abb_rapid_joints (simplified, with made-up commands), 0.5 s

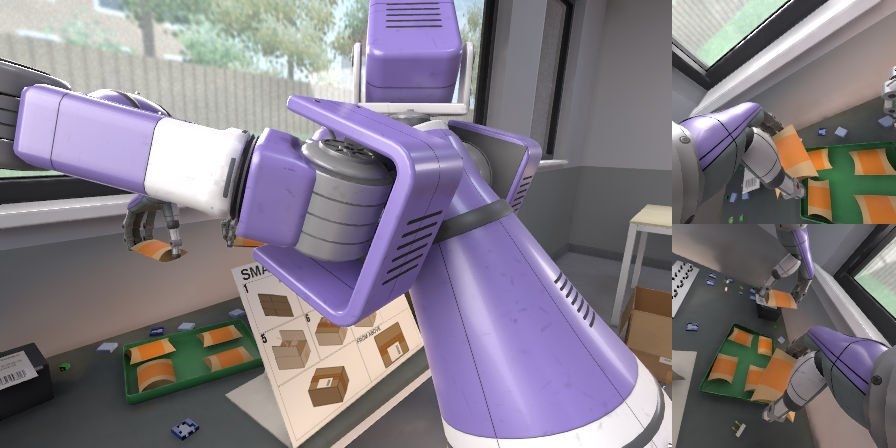R joints 133 46 -104 110 91 -47 13, 509 -62 251, 0 0 -100, 60 80 0, 85, tips 16 -2 125, 21 99 126, 4 98 125, -13 98 121. L joints 138 43 -107 112 66 -73 81, 554 133 267, 0 0 -100, -99 -12 0, 84, tips 16 3 125, 21 -96 126, 4 -97 125, -13 -97 122. Torso joints 408. Base. Camera -155 475 477, 60 -77 -22, -78 -62 2
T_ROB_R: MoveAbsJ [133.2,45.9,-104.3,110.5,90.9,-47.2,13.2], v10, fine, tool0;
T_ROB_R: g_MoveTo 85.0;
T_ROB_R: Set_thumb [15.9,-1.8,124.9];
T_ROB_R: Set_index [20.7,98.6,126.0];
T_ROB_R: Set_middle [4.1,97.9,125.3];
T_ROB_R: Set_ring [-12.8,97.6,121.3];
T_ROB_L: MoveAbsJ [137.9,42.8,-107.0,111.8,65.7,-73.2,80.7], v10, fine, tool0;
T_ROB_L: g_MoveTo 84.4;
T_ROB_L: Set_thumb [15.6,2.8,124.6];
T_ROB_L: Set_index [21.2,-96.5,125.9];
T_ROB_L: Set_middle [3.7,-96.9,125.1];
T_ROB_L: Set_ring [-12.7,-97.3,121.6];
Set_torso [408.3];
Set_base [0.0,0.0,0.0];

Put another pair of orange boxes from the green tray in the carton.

T_ROB_R: MoveAbsJ [133.1,46.1,-104.3,110.6,91.0,-47.1,13.0], v200, fine, tool0;
T_ROB_R: g_MoveTo 70.1;
T_ROB_R: Set_thumb [15.1,8.2,125.8];
T_ROB_R: Set_index [20.7,94.4,127.2];
T_ROB_R: Set_middle [4.1,95.3,125.3];
T_ROB_R: Set_ring [-12.9,95.0,121.4];
T_ROB_L: MoveAbsJ [138.0,42.6,-106.9,111.7,65.7,-73.3,80.9], v200, fine, tool0;
T_ROB_L: g_MoveTo 69.5;
T_ROB_L: Set_thumb [15.1,-8.5,126.0];
T_ROB_L: Set_index [21.1,-90.3,126.9];
T_ROB_L: Set_middle [4.0,-94.5,125.2];
T_ROB_L: Set_ring [-12.6,-95.9,121.8];
Set_base [-15.8,-54.8,-2.4];
